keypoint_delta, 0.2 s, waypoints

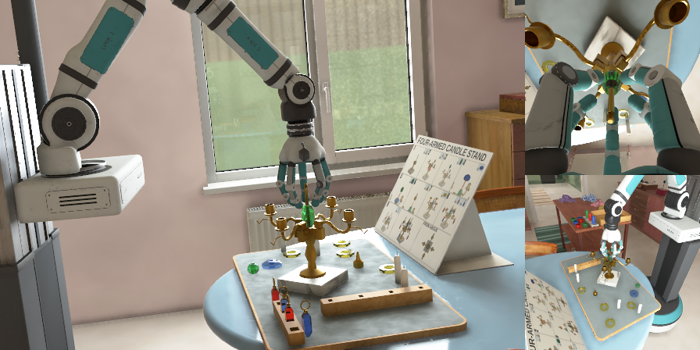R 73 322 1480, 1 100 -1, -59 1 81, 44, tips 0 -30 147, 29 -9 147, 17 24 147, -18 24 147, -29 -9 147. Base. Camera 543, -2 17 99, 100 9 0

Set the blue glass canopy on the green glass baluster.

R499460501504501483495501519t500491500i509497500m505507500r495508500l491497500 B500499500
